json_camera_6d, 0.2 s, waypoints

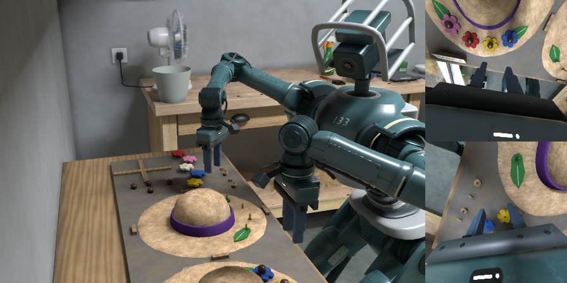R 0 72 1419, 2 94 33, -48 30 -83, 48. L 163 181 957, 1 94 35, -25 -34 91, 40. Base. Camera 639, -2 -94 -34
{"right": {"position": [0.000, 0.072, 1.419], "rotation": [0.878, 0.146, -0.455, -0.478, 0.301, -0.825], "gripper": 0.048}, "left": {"position": [0.163, 0.181, 0.957], "rotation": [-0.968, 0.094, -0.231, -0.250, -0.335, 0.908], "gripper": 0.040}, "base": [0.000, 0.000, 0.000]}

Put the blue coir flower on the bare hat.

{"right": {"position": [-0.027, 0.065, 1.463], "rotation": [0.776, 0.203, -0.598, -0.631, 0.272, -0.727], "gripper": 0.048}, "left": {"position": [0.163, 0.182, 0.957], "rotation": [-0.968, 0.095, -0.231, -0.250, -0.335, 0.909], "gripper": 0.040}, "base": [0.000, 0.000, 0.000]}
